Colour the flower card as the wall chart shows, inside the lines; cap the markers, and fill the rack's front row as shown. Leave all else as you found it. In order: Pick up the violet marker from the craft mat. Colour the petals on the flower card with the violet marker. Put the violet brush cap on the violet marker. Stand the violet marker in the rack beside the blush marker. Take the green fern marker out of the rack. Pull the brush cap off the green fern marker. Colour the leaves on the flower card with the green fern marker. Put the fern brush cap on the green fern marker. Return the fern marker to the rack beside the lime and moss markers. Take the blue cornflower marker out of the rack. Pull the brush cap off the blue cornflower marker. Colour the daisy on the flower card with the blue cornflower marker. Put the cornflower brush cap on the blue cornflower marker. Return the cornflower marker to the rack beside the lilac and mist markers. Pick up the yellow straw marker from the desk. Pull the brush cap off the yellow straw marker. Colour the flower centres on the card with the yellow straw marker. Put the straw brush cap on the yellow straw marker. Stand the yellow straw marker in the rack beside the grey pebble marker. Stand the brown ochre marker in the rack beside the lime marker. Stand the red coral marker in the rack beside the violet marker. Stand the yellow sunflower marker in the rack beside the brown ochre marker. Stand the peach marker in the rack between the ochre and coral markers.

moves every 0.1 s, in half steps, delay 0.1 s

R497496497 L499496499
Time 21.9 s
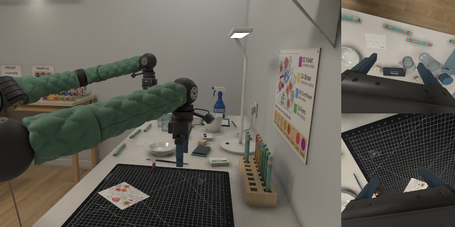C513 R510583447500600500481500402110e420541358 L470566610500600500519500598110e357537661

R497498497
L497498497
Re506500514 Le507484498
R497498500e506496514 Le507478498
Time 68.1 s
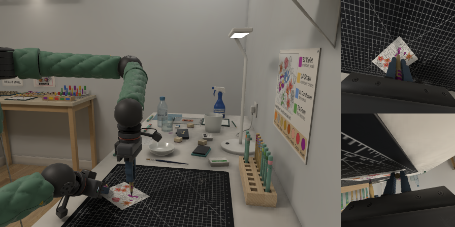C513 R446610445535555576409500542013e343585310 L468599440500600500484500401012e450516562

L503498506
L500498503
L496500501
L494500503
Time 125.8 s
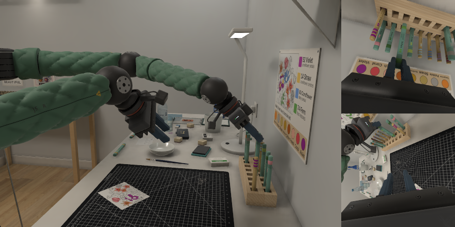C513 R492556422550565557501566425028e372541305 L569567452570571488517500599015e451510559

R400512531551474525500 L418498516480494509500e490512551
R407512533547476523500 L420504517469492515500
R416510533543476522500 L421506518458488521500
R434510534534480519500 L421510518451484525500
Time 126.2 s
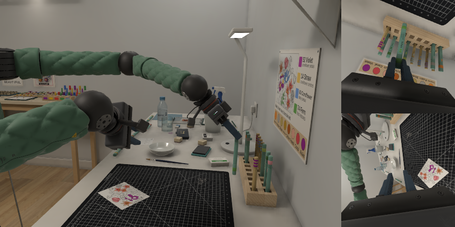C513 R472558428528546585499588453028e360555302 L552567455565573479510519598015e446513575

R455510532524484515500 L421512518450482529500e473552566
R475506526514490508500 L418512518448482533500e470546566
R489504520 L420510517448482536500e469548561
L418512518451482539500e467552557
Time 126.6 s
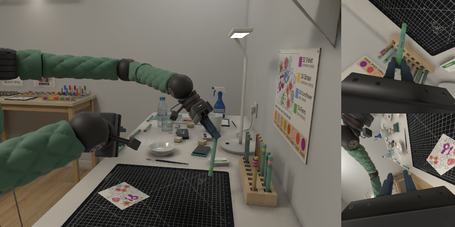C513 R464560434516534593494594466028e359562304 L537570458555575462493549587015e441520587

R499498504 L418510518453482540500e464546557
L418508518455484543500
L418508518457484547500
L417508517460484550500
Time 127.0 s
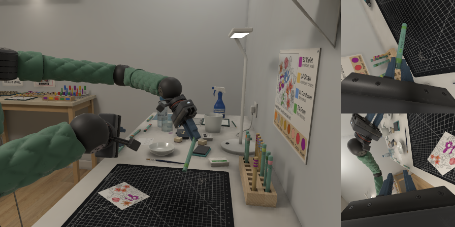C513 R464561435516534593495594467028e359562304 L520572462539572443465569563015e433528602

L415508518461484552500
L417508520466486553500e463534542
L417508520468488556500
L417506520470488557500
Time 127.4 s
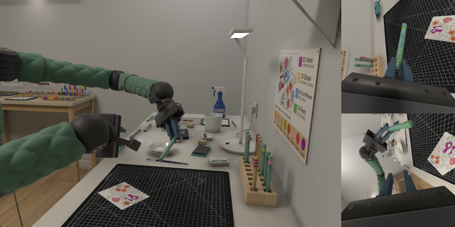C513 R464561435516534593495594466028e359562304 L503574466521566428433564538015e424536613

L417506520473490557500
L417506520476492560500
L418506518478492560500
L425502511483494555500e476524516
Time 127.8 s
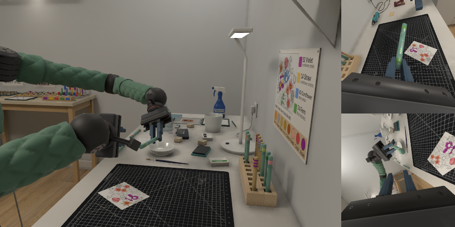C513 R464561435516534593495594466028e359562305 L483576471499553415407531520015e412544624

L436498500487498545500
L450492488492498534500
L464490479495500523500
L480488478
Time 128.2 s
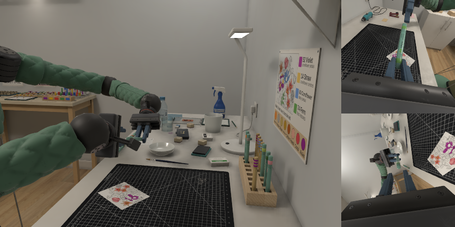C513 R464561435516534593495594466028e359562305 L471576471487544411401504516015e409545626

L493490482
hold
L499496496
hold
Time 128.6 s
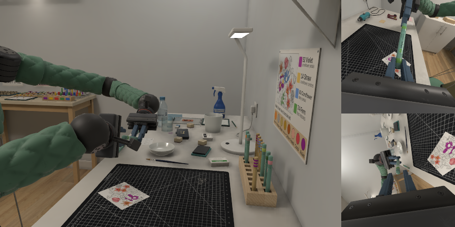C513 R464561435516534593494594466028e359562305 L469575467485542411401500517015e411546624

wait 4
R499496499
L499498499
R497498497
hold
hold
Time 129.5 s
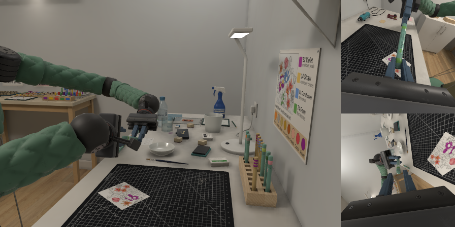C513 R464561435516534593495594466028e359562304 L469575467485542411401500517015e411546624

R499498504
R500500511
R503506523
R503510534
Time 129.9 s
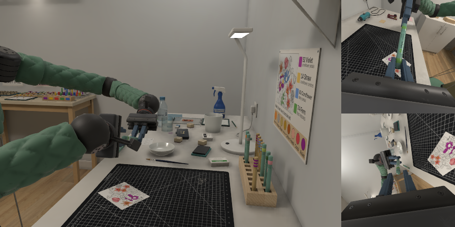C513 R464561436516534593494594466028e360563305 L469575467485542411401500517015e411546624

R505516547
R505518552e537512530
R505518555
R507514551
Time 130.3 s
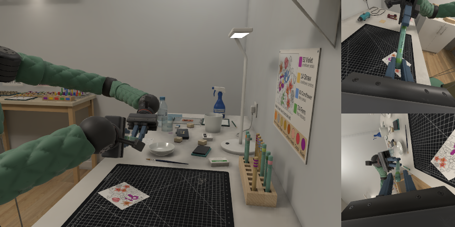C513 R466565445516534593494594466028e365565310 L469575467485542411401500517015e411546624

R505512541
R503508528
R500504517 L497496497
R499500507
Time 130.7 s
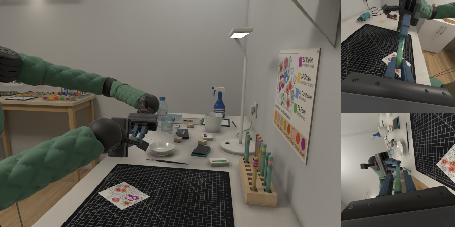C513 R467568454516534593494594466028e370567315 L469575467485542411401500517015e411546624

R499498501
hold
R497496500500500500472
hold
